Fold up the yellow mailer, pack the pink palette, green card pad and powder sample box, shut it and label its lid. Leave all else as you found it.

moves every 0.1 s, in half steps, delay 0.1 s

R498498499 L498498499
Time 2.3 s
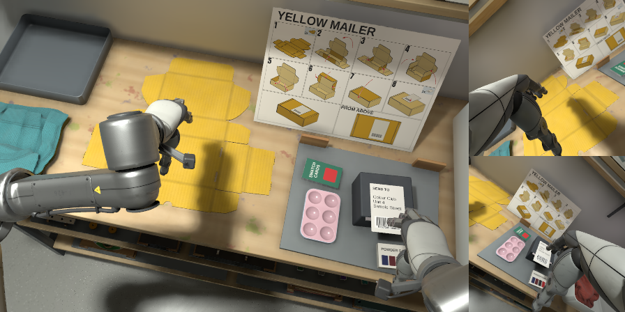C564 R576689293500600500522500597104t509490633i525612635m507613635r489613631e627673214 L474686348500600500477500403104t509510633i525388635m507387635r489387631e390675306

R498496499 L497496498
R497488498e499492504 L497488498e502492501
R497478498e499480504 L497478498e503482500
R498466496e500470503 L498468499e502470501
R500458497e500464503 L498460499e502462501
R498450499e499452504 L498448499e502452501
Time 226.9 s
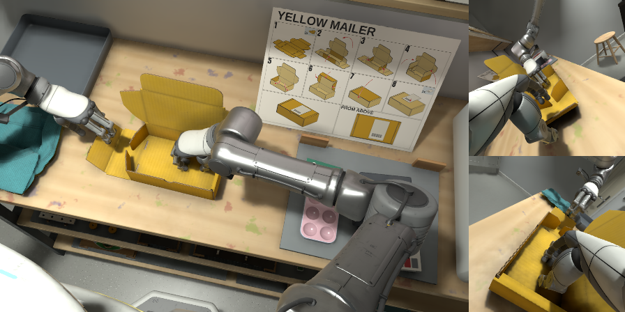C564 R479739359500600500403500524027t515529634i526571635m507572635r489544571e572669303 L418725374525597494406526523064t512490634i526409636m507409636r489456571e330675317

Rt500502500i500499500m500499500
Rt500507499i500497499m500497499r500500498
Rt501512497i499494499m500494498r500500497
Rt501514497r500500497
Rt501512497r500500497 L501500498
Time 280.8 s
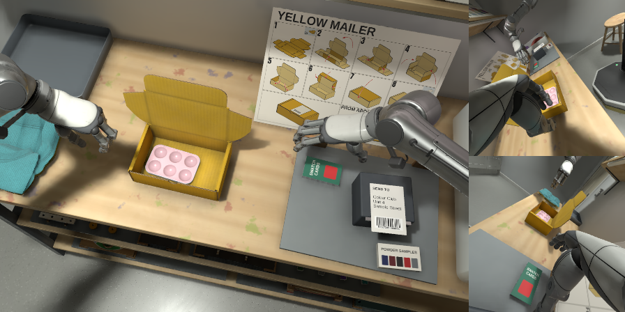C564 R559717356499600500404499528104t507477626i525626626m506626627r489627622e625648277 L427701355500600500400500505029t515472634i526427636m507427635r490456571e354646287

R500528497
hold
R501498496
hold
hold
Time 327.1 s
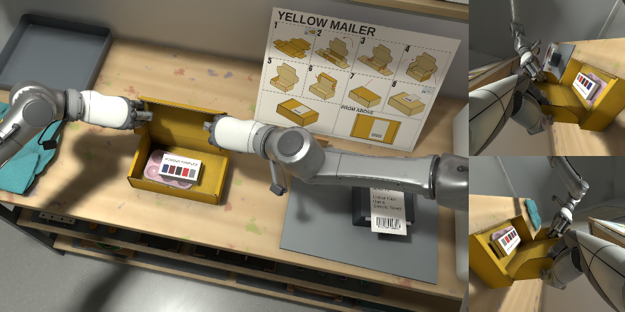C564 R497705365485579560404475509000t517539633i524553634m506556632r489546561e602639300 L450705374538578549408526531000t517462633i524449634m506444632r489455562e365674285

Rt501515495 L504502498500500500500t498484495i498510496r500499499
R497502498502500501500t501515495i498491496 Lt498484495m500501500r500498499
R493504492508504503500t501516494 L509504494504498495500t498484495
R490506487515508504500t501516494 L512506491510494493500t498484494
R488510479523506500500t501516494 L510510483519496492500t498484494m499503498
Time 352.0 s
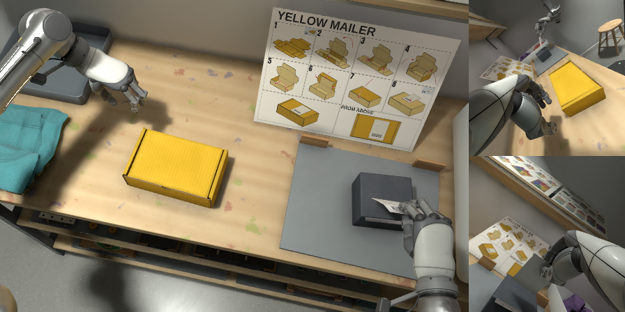C564 R586695316508568573508427568000t518545633i525557635m507556635r489546561e648634231 L439707385509600498403509521039t514477634i525422636m506422635r489457571e380658313

R395504534500504500500t497508497e453592602
R396502532500504500500t497508497e442590601
R399502532501504498500t497508497e431588596
R399500532501504498500t497508497e420582593
R399502532500504500500t497508497e412574587
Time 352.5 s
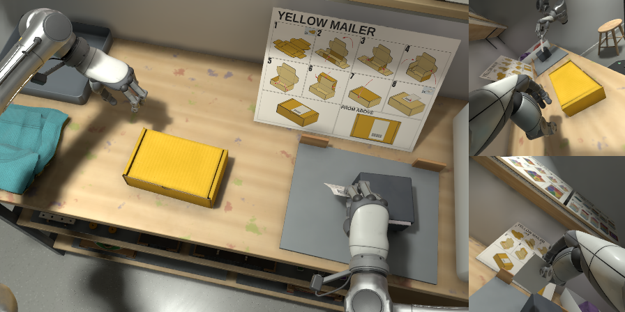C564 R557697326511568572510427567000t518545633i525557635m507556635r489546561e630662261 L439707385509600498403509521039t514477634i525422636m506422635r489457571e380658313

R398502533500504500500t497508497e406566582
R398502533500504500500t496508497e402572564
R399502532500504500500t496508497e398588533
R400502530502504501500t496508497e395590516
R403502530502504501500t496508497e392582511
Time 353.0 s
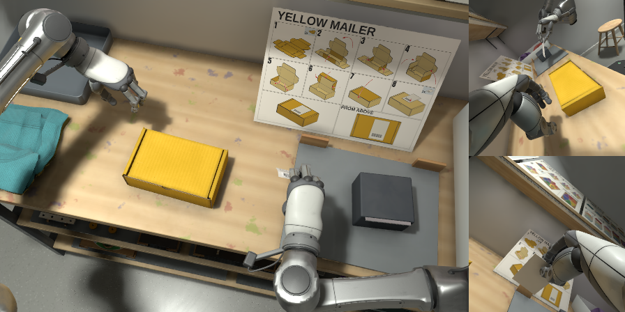C564 R533697334514568572513427567000t518545633i525557635m507556635r489546561e610679274 L439708385509600498403509521039t514477634i525422636m506422635r489457571e380658313

R403504532502504501500t496508497e393550530
R403504532t496508497e396520545
R400502533500502500500t496508497e395508546
R400502533500504500500t496508497e392508537
R402500531t496508497e393506530
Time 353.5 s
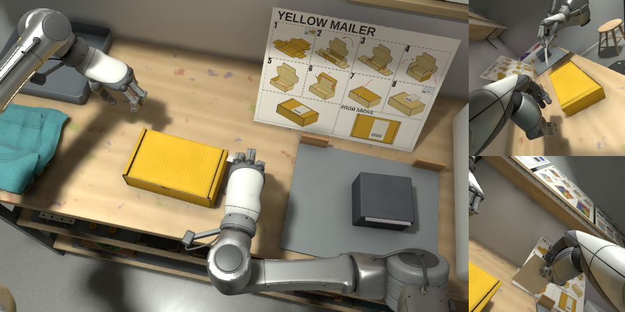C564 R504699344517569571516427567000t518545633i525557635m507556635r489546561e575691284 L439708385509600498403509521039t514477634i525422636m506422635r489457571e380658313

R402502531502502501500t495508497e396500525
R402504531502502501500t495508497e394494521
R403502532500504500500t495508497e394486521
R407502530t495508497e403468530
R441500518500500503500t495508497e442470524
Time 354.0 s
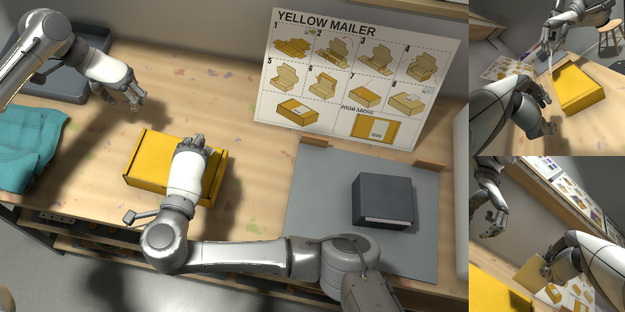C564 R478700353521568570518427566000t518545633i525557635m507556635r489546561e547689290 L439707385509600498403509521039t514477634i525422636m506422635r489457571e380658313

R481498506t495508497
Rt495508497
Rt495508497
Rt495508497
Rt495508497
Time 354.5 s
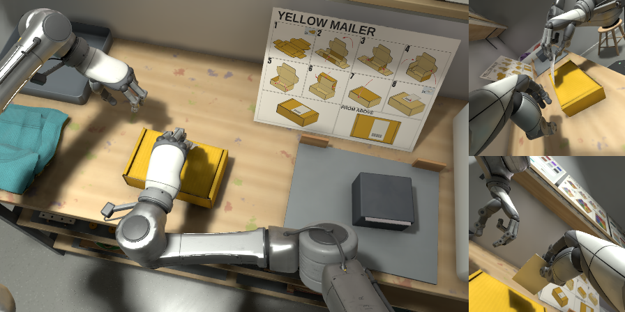C564 R473700355520568571519427566000t518545633i525557635m507556635r489546561e545687291 L439707385509600498403509521039t514477634i525422636m506422635r489457571e380658313

R503504502500500497500t494508497e498492506
R508512509498504496500t494508497e498482516
R513518510498504496500t494508497e498482516
R509520504500502497500t494508497e498492506
R504514501t494508497
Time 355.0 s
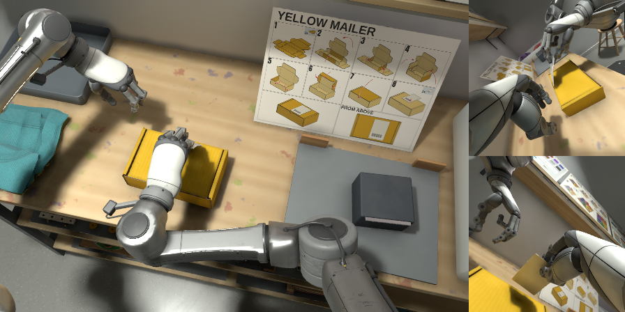C564 R474703356522568570518427566000t518545633i525557635m507556635r489546561e545684293 L439707385509600498403509521039t514477634i525422636m506422635r489457571e380658313

Rt494508497
R502500497498500499500t494508497
Rt494508497
Rt494508497
R502498497501498498500t494508497
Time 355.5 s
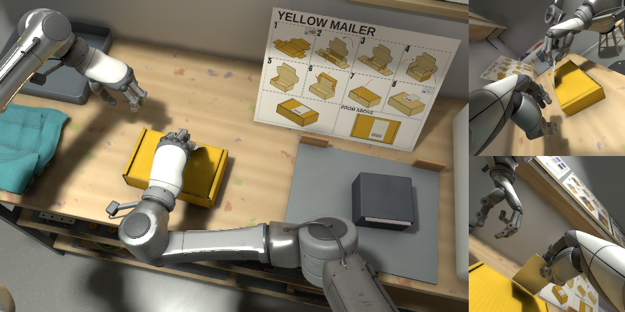C564 R474705357523568569517427566000t518545633i525557635m507556635r489546561e545684293 L439707385509600498403509521039t514477634i525422636m506422635r489457571e380658313

R503500492499492494500t494508497
R503504492499490494500t494508497
R504506495t494508497m500496498
R500512490501498498500t494508497 L515498486500502503500
R496520479504500498500t494508497 L539500472501502506500
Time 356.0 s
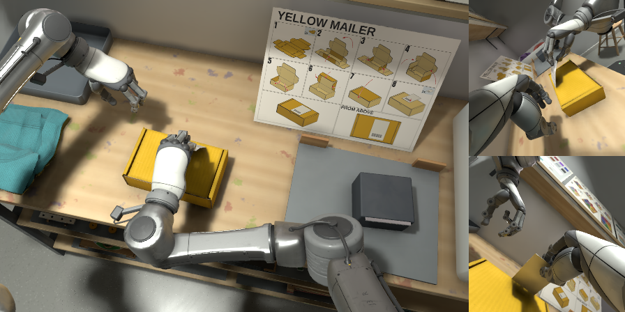C564 R475706356522568570512427567000t518545633i525557635m507556635r489546561e548684293 L439707385509600498403509521039t514477634i525422636m506422635r489457571e380658313

R493526470507500498500t494508497 L559502462502504507500
R493528470510500497500t494508497 L568502456502504507500
R495530474510500497500t494508497 L568502456502504507500
R495534476510500497500t494508497e486530472 L565504456502506507500
R496532479510500497500t494508497e485538464 L564504458502506507500
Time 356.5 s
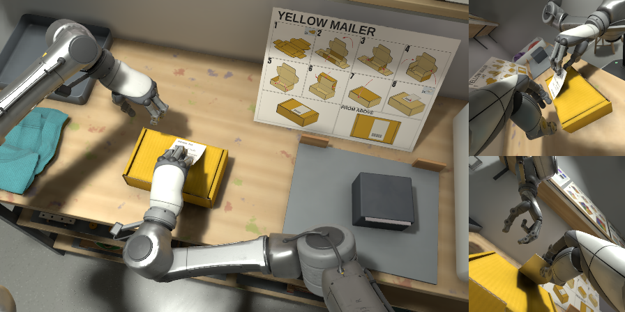C564 R473714350524562575510422562000t518545633i525557635m507556635r489546561e545690288 L454708376502600500403502524039t514477634i525422636m506422635r489457571e382661313

R496532482510500497500t494508497e487538460 L565504456502504507500
R498522486508500499500t494508497e490528470 L552500464501504506500
R502512491t494508497 L527498480
Rt494508497
Rt494508497 L501498498
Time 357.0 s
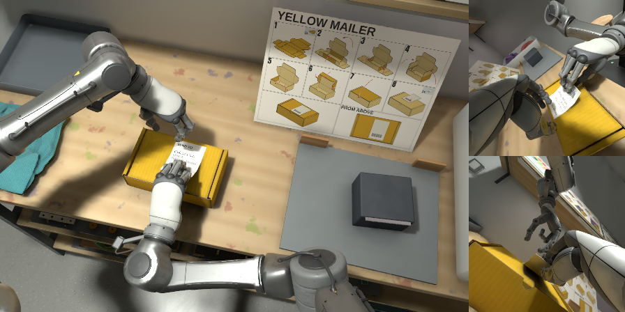C564 R472719347525557578509418557000t518545633i525557635m507556635r489546561e543696281 L465709368497600501404497528039t514477634i525422636m506422635r489457571e384663314

Rt494508497
Rt494508497
Rt494508497
R504496495t494508497 L502498497
Rt494508497 L502498497
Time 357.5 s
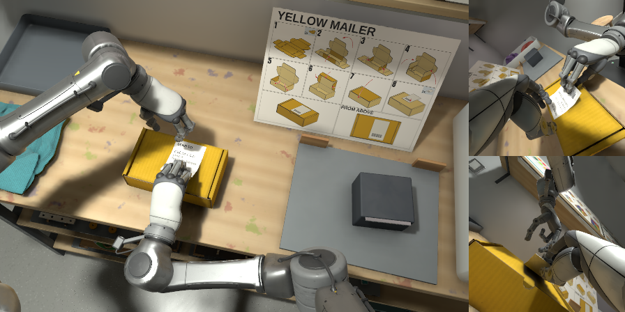C564 R472719347525557578509418557000t518545633i525557635m507556635r489546561e543696282 L465709368497600501404497528039t514477634i525422636m506422635r489457571e385663314

Rt494508497
Rt494508497
Rt494508497
Rt494508497 L506500495
Rt494508497 L530514487
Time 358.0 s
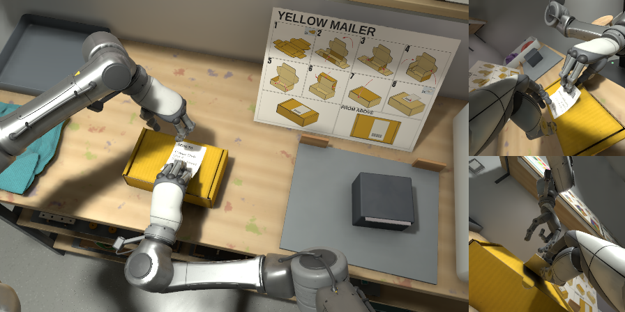C564 R472719347525557578509418557000t518545633i525557635m507556635r489546561e543696281 L465709368497600501404497528039t514477634i525422636m506422635r489457571e385663314

Rt494508497i499496499 L553532480
Rt494508497 L557542478
Rt494508497 L547542480
R501498498t494508497i499495498 L528538486
Rt494508497 L512534491
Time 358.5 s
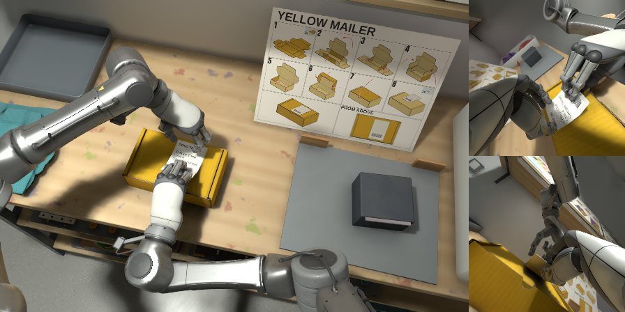C564 R472719347525557578509418557000t518544633i525558635m507556635r489546561e543696281 L476718364497600500404497528039t514477634i525422636m506422635r489457571e390669315

Rt494508497 L504526495
Rt494509497 L502520497
Rt494509497
Rt494509497 L500510497
Rt494509497 Lm501498501
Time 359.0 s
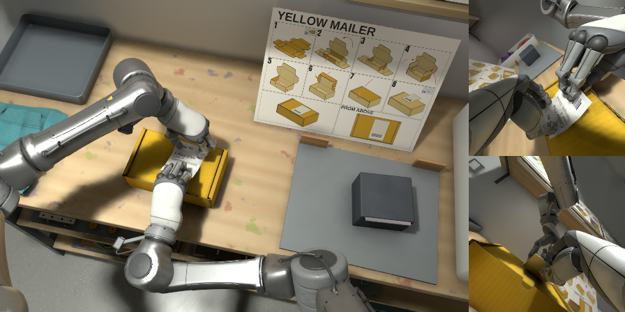C564 R472719347525557578509418557000t518544633i525557635m507556635r489546561e543696281 L478723364498600501404498528038t514477634i525423635m506424634r489457571e392672314

Rt494509497 Lm501497501
Rt496507498i499496499 Lm501497502
Rt498502499i500499499m500499499 Li501498501m501496502
R501496498t500499500i500500499m500501500
Ri500501500 L500510497i500497501
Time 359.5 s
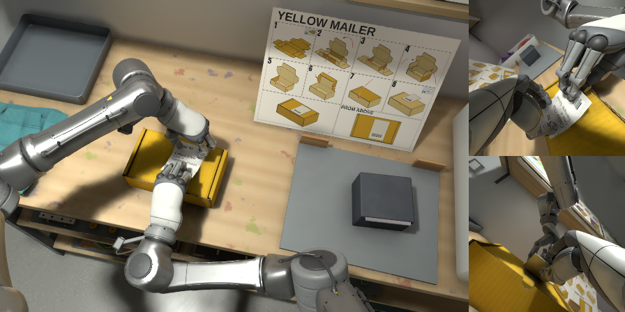C564 R472719347525557578509418557000t518544633i526558635m507557635r489546561e543696282 L478723364499600501404499528037t514477634i526423635m507424635r489457571e392672314

R503496500t500499500m500501500 Lm500495502
R503496500t500499500i500501500m500501500
R501496496t499497500i500503500m500503500
R496496482t499491500i500507500m500509500r500499503e496512485 Li500496500m500495502
R492496467t498489500i500507500r500498506e493524470 Lm500494502
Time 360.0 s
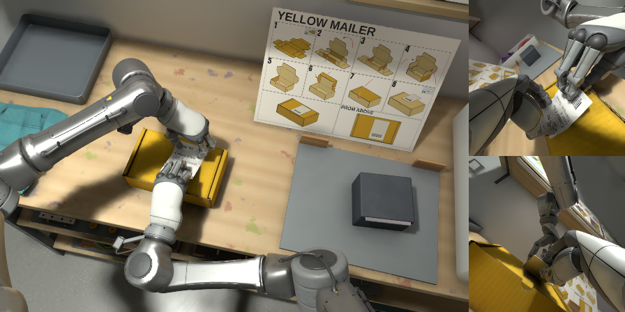C564 R472719346525557578509418557004t517540634i526561635m507560635r489546561e543697281 L478723364499600501404499528038t514477634i526423635m507423635r489457571e392672314

R488494456t499492500r500497507e491524468
R490492450t499495500r500499506e496524469 Li500498501
R508482449493494502500t500501500r500499504e524526471 Lt500499500i500498501m500497502
R533470452486488505500t501504500r500500503e558530466 Lt500494499i500502500m500502500r500500499
R558454449481482506500e588526466 Lt501489498i500505499m500505499r500500497
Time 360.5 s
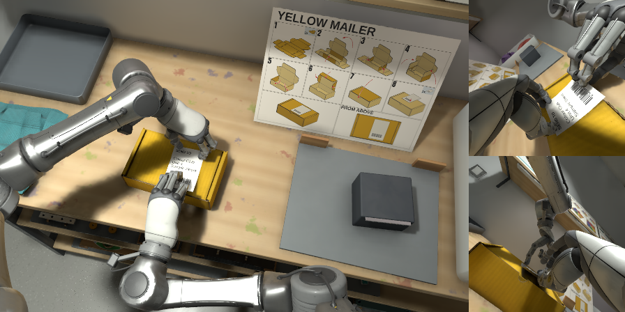C564 R472716335522560577508420560020t515530634i526567635m507567635r489543570e548704272 L477723364499600501404499528040t514476634i525420636m507421635r489457571e392673314

R575442446478480506500e604514475 Lt501488498i499506499m500507499r500500497
R581436446477478508500e609500484 Lt499505501i500501501m500499501r500500501
R579438444474476508500e604490488 Li500500501
R579438444474476508500e600484487 Lm500494502
R574442448478478506500e590482487
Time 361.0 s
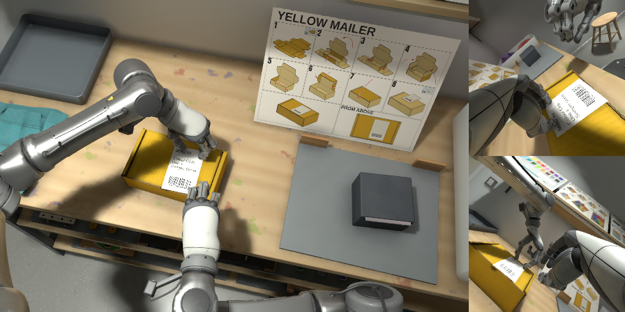C564 R490702321502577564499436577017t516534634i526567635m507567635r489544571e575704267 L478723363499600501404499528036t514475634i526421635m507424635r489457571e392672314

R548462466485486504500 Lm500496501
R518484486 Lm500495501
R501498498
hold
hold
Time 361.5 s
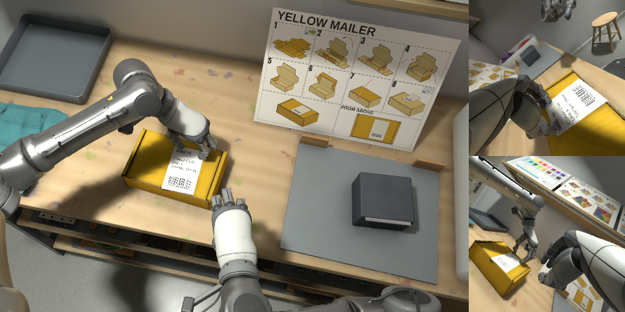C564 R498696315495582557494443582017t516534634i526567635m507567635r489544571e582703266 L478723364499600501404499528039t514476634i526421635m507422635r489457571e392673314

Li500502500
Lm499496502
R502502501 Li500503501
hold
hold
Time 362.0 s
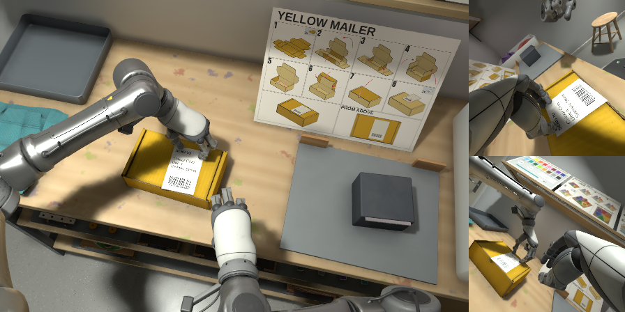C564 R498696315496582557494443582017t516534634i526567635m507567635r489544571e582703266 L478723363499600501404499528039t514476634i526422636m506421636r489457571e392673314

Li500502500
Lm500497501
R496510515500488500500t500502500i500498500m500497500 L497508498i500502499
R490532543500468500500t501504500i500497500m500496500 L497498498m501497501
R486548565502450501500m500496500e603430522 L498494493499496502500
R487552570502444501500t501503500i500497500m500496500e601416528 L495492484499492494500i500499500m501499501
R488552569500442503500t500503500i500497500m500496500e584418528 L493494480499492492500
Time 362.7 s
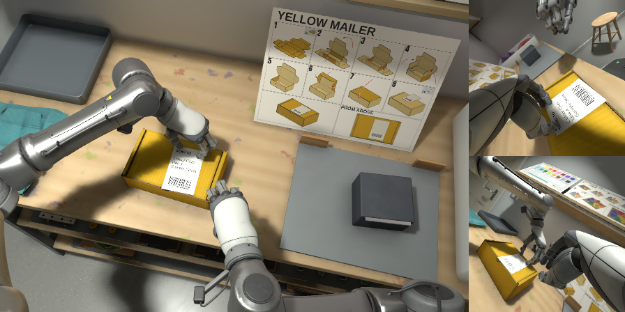C564 R495702323485582555478443579011t516537634i526564635m507563635r489544571e594696269 L477722363499600500404499526039t514476634i526424635m507419636r489457571e391672314

R487552570499442502500t500503500i500497500m499496500 L493498482498494493500m500502499
R486550565499450502500t500503500i500496500m499495500 L499504492m500503499
R488548556499462502500t500503500m500496500 L502510497
R487544538499478502500t500503500i500496500m500497500 L501508498
R486538522500490503500t500503500i500496500
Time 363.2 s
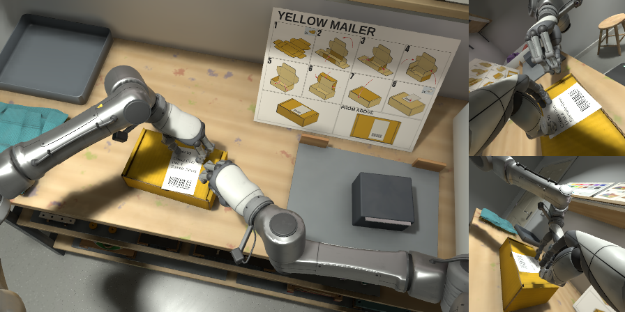C564 R490717341463582543445443561000t517542634i526559635m507556635r489544571e604683275 L477723361503600499403503522039t514477634i526422635m507421636r489457571e388674310

R490534510t501503500
R496528505t500499500i499500500
R502518501t500504498i499498499m500497499r500500499
R501510498t500508497i499495498m500495497r500500497
Rt501511496i498493497m499493496r500500497
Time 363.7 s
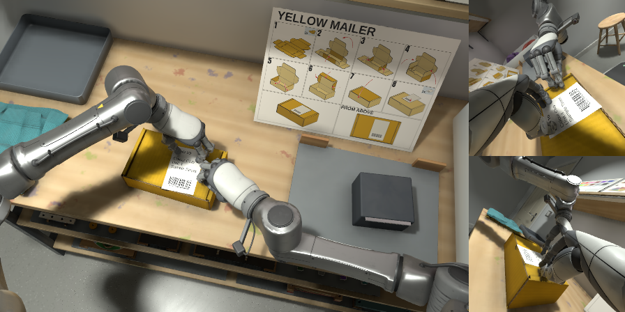C564 R488724343460582542444442559000t518547633i526557635m507555635r489544571e601688272 L477723360503600499403503522038t514476634i526422635m507421636r489457571e388674310

Rt500510497m499494497r500500497 Lt500501501
Rt500509497r500500497
Rt501504498i499494498m500497499r500500497 L501506498500500500500
Rt499497500i500498499m501500500r500500497 L501506498500500503500
Rr500501497 L503506500502502504500
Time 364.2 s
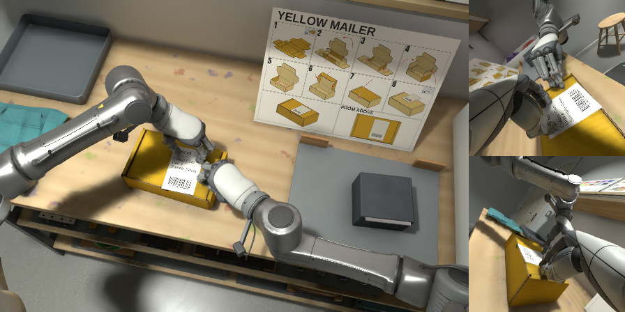C564 R488724343460582542444442559000t518549632i525558635m506553634r489544566e601688272 L477723360502600499402502522038t514476634i526422635m507421636r489457571e388674310

Rt500502499i499496499m500497499r500501499 L502506504502504501500t500501500
Rt501507498i499493498m499494498r500502499 L500506507500506500500
Rt501507497m499495497r500501498 L498506509500508500500
Rr500501498 L498506509500508500500
Rr500501498 L499506512500506500500m499500500
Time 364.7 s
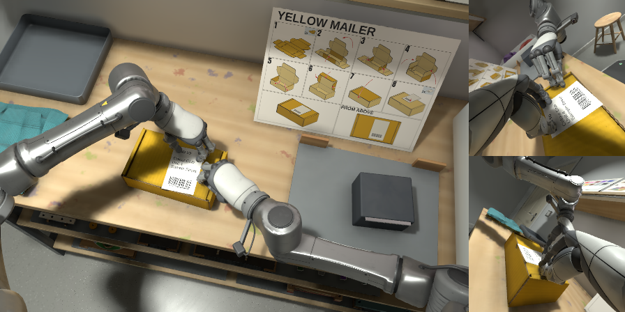C564 R488724343460582542444442559000t518549632i527557635m506552634r489546562e601688272 L477723362500600500404500526037t514476634i526422635m507422635r489457571e390673312

L498506509500506500500
hold
Ri498495498 Lt499503500
Rt501506498 Lt499504500m500499501
Rt500498500i499499499m500500501r500501498
Rt500499500i499498499m500499500e501484516
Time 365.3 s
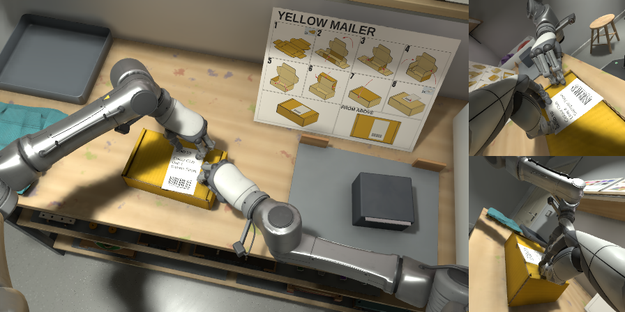C564 R488724343460582542444442559000t518549631i526557635m506552634r489547561e601688272 L477723363500600500404500529037t514475634i526423635m507422635r489457571e391673313

Rt502509496i498493497m499494497r500499501e504466531 Lt499504501
Rt504521490i497487495m499488493e506456539
Rt505525486i497485493m499487492e504454541 L500504500m500500501
R500486500t504517490i497489495m499493495r500500502 L498492499t500498500i500504500m500503500
R501466498t500498499i498500499m500507501r500499505e508454533 L498476499t501496500i500505500m500505500
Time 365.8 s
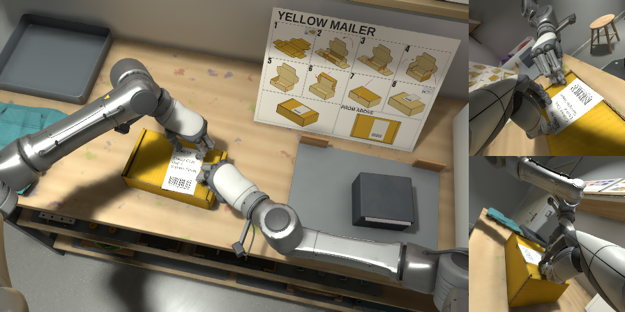C564 R488724343460581542444442559000t519553629i529556635m506547631r489546561e603679280 L477723363500600500404500529038t514476634i526423635m507423635r489457571e391672313

R492456487503508500500t496479504i498512502m500521506r500498509e501470526 L490468497497500490500i500505500m500505500
R485462474507520500500t496476505i500514502m501522506r500498508e486502509 L476470492494500481500t501495500i500505500m500505500
R477476458512532504500t497482504i500511502m502514503e464544491 L461480488490500473500t501496500i500505500m500505500
R470486450515540504500i499504500e441572478 L457488488490500467500t501496500i500505500m500505500
R466494449516546505500t500499501i499500499e418592469 L454492491488500466500t501496500i500505500m500505500
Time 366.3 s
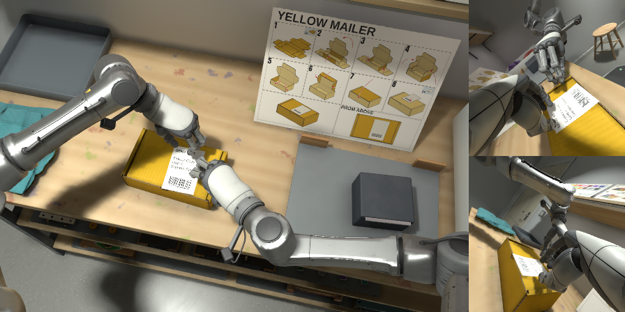C564 R485716338467578553455438564023t515531633i527571637m506568636r489544571e597682281 L472717362515599496406516529023t515470634i526431635m507431635r489457571e383672308

R462498457518548503500i499499499e400594463 L454492491488500466500t501496500i500505500m500505500
R458504469518548503500t500501500e384588461 L454492491488500466500t501496500i500505500m500505500
R454510481518548503500t500501500i500499500e373576462 L456492489489498464500t501496500i500505500m500505500
R449514492518548503500t500501500e364562465 L461496488490500467500t501496500i500505500m500505500
R446518499518548503500t500501500e355548466 L467502488490500470500t501496500i500506500m500505500
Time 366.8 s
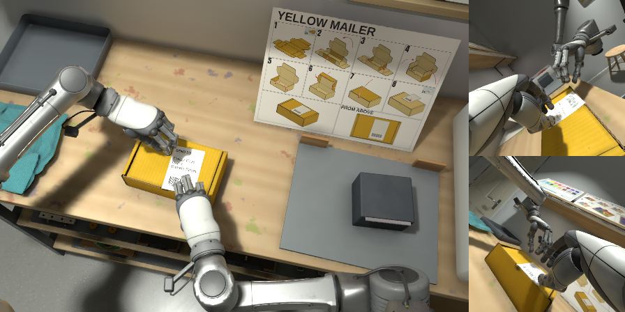C564 R475717331490568572485427567022t515531634i526570636m507569636r489544571e568703272 L461714360545588487415547525008t516464634i526439636m507439636r489457571e378677299

R444520505518548503500e352530471 L482512487493500480500t501496501i500506500m500505500
R445522506516548505500t500501500i499499499m500499499e350510480 L496524485t501496501m500504500
R458522509512536504500e382498487 L506528485t501495500
R476524515508520503500e430490500 L507528488t500496499i499502499m500502499
R494520515e470490507 L509524492t502484494i498507497m499508496r500500498
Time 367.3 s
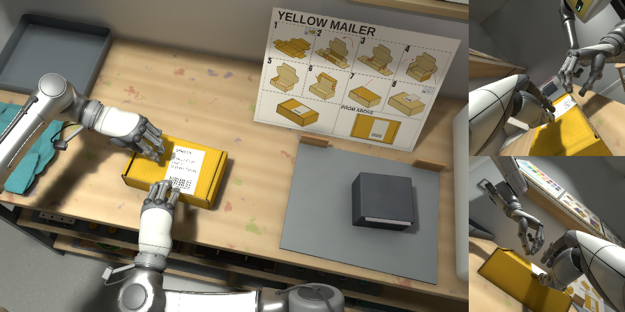C564 R464721334515558580511419557020t516532634i525568635m507568635r489544571e540706267 L458718357555582484422558524000t517458635i526445636m507445636r489457571e378681295

R501508508500502500500e490494507 L506520495t503472487i496513494m499513492r500500497
R501500498 L502518497t503474488m499511493r500500497
L500516497t501485494i497509496m501504498r500500497
L500510497t501497498i499506498m502495503r500500497
Lt500501500m502494504r500500497
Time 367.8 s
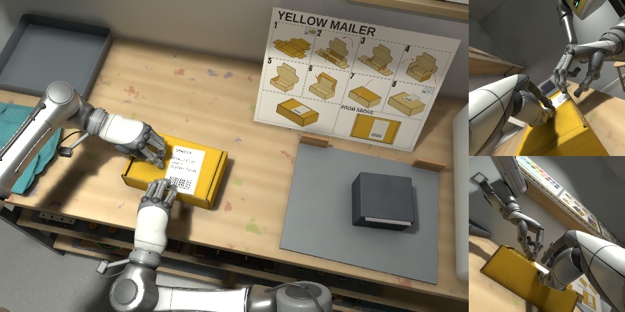C564 R463724336518557580513418556020t516533634i525568635m507568635r489544571e536705268 L459724356555582484422557524000t519450632i526443636m505455630r489457567e380683295

Lr500499497
L501506498t499500500i497508498r500498499
Lr500499501
Lt499500500r500500503
R503498502 Lt499500500
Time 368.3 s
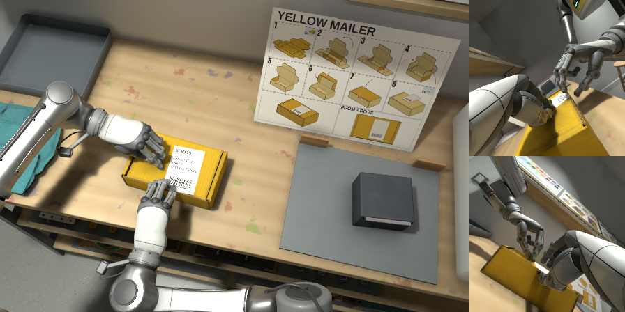C564 R463724336518557580513418556020t516533634i525568635m507568635r489544571e536705268 L459724356555582484422557524000t519450632i527443637m506452631r489455564e380683295

R502498507 Lt499500500
R504498508 Lt499500500r500500501
R506498509 Lt499500500
R506496509 Lt499500500
R504492508 Lt499500500
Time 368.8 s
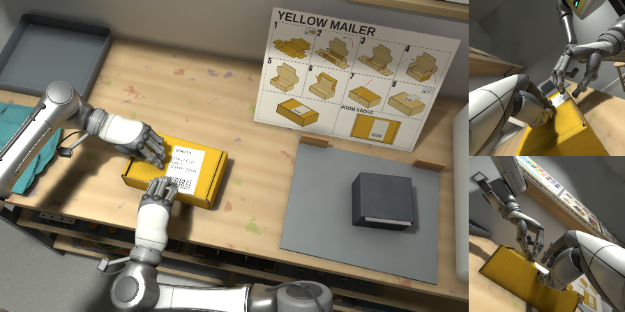C564 R463724337518557580513418556020t516533634i525568635m507568635r489544571e537705268 L459724356555582484422557524000t519450632i527443637m506452631r489456567e380683295

R502490504 Lt499500500
R502488504 Lt499500500
R503488502 Lt499500500
R505488504 Lt499500500
R506488505 L502506497t499500500
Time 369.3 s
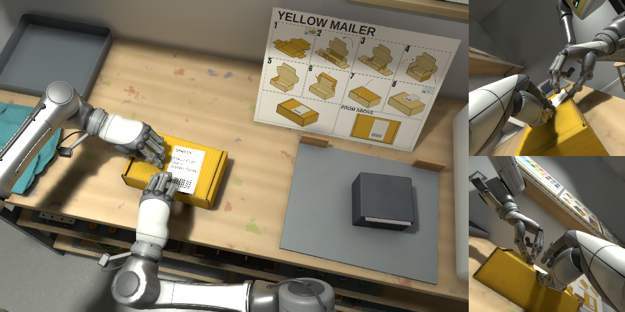C564 R464722339518558580513418556020t516532634i525568635m507568635r489544571e537704270 L459724356555582484422557524000t519450632i527443637m506452631r489456567e380683295

R508488509 Lt499500500
R512488511 Lt499500500
R516488509 Lt499500500
R514492505 Lt499500500
Lt499500500
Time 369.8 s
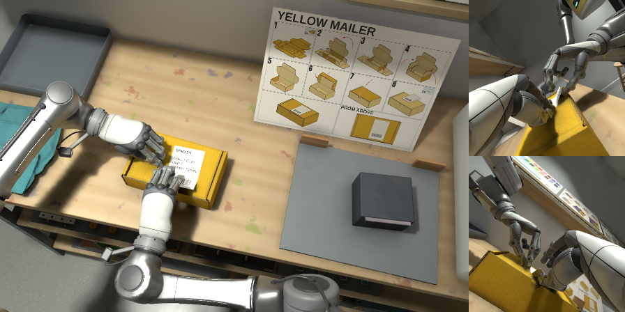C564 R466719342518558580513418556020t516532634i525568635m507568635r489544571e540704272 L459724356555582484422557524000t519450632i527443637m506452631r489456567e380683295

hold
R501498498
Lt499500500
hold
R504498498
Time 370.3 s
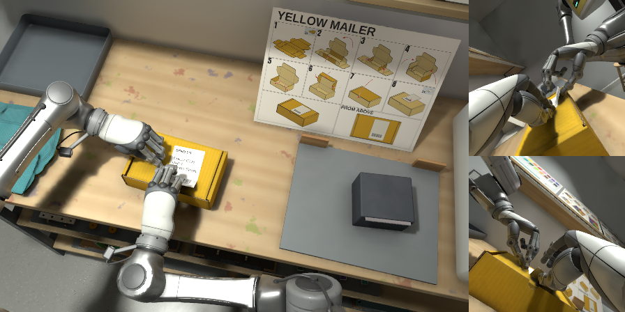C564 R467719342518558580513418556020t516532634i525568635m507568635r489544571e540704272 L459724356555582484422557524000t519450632i527443637m506452631r489456567e380683295

R512500494
R520500493
R522502494 Lt499500500
R520502497
R513500502
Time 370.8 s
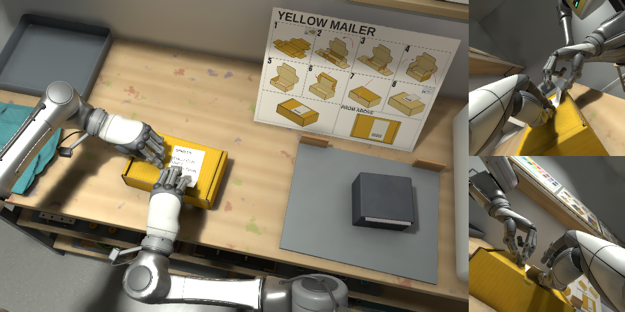C564 R470719341518558580513418556020t516532634i525568635m507568635r489544571e544704271 L459724356555582484422557524000t519450632i527443637m506452631r489456567e380683295

R509500504
R505500504
hold
hold
R501500498t500499500
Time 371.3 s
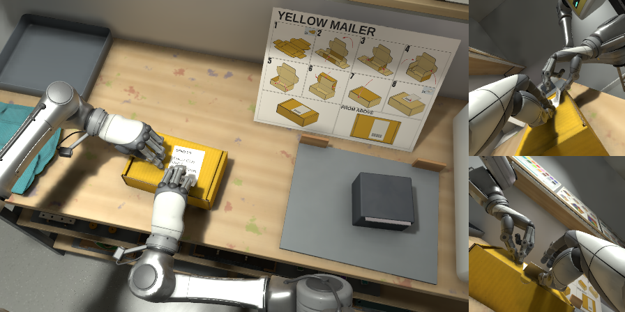C564 R472720342518557580513418556020t516532634i525568635m507568635r489544571e545704271 L459724356555582484422557524000t519450632i527443637m506452631r489456567e380683295

R501502496t500503500i500497500m500497500e496496505
Rt501504500i500496500m500496500
R501500496i500496500m500496500
Rt501503500i500496500m500496500
R500500497t500503500i500496500m500496500
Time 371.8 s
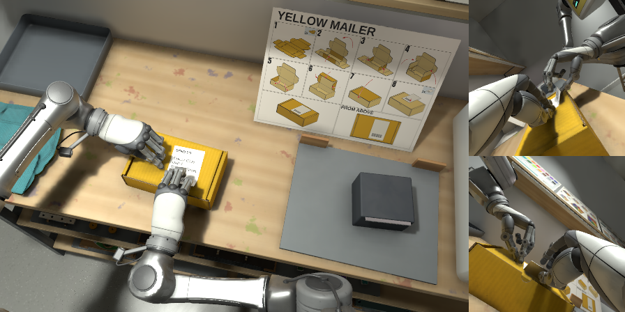C564 R472720342518557580513418556012t516536634i525564635m507564635r489544571e545704272 L459724356555582484422557524000t519450632i527443637m506452631r489456567e380683295

R501500498t500503500i500496500m500496500
R501500498t500503500i500496500m500496500
Rt500503500i500496500m500496500
Rt501503500i500495500m500496500
Rt501503500m500497500
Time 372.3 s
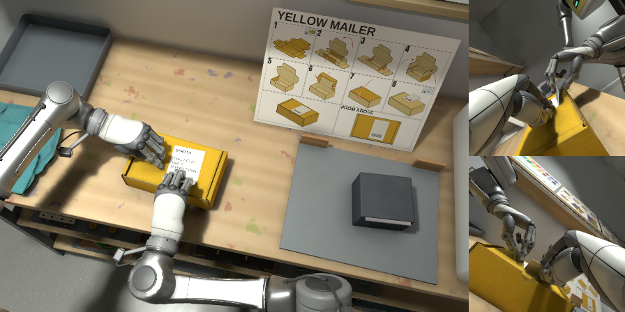C564 R472720342518557580513418556002t517540634i525559635m507558635r489544571e545704272 L459724356555582484422557524000t519450632i527443637m506452631r489456567e380683295

Rt501504500
Rt500503499i500498499
R503498500t501512496i498494498m499494497r500500498
R502496501t502521491i497489495m499489494r500500497
R502496501t502524490i497488495m499488494r500500497
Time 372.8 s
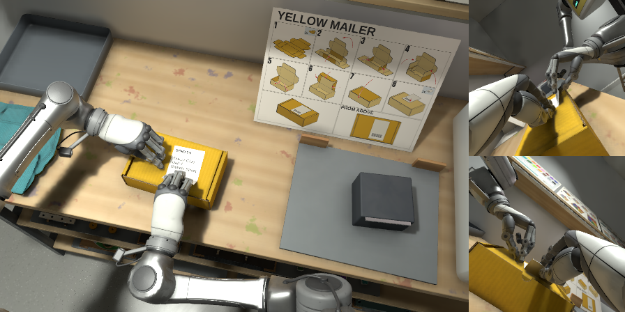C564 R472720342518558580513418556000t517543634i525555635m507555635r489544570e545704272 L459724356555582484422557524000t519450632i527443637m506452631r489456567e380683295

R502496501t502524490i497488495r500500497
R502496504t502523490r500500497
R502496504t502523490m497489494r500500497
R502494504t502524490r500501497
R504492505t502523490r500501497
